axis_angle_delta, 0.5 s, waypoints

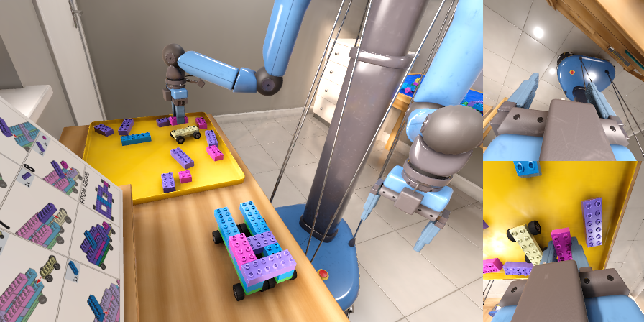R 306 -495 52, 1 0 -100, -26 -97 0, 30. L 296 261 94, 0 0 -100, 0 -100 0, 94. Base. Camera 773 262 472, -61 -55 -57, -70 71 7

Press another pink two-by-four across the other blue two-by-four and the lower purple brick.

right position: 8.0 18.0 3.8; rotation: 0.01 0.02 1.00 19.3; gripper: 0.0
left position: 0.0 0.0 0.0
base: 0.0 0.0 0.0
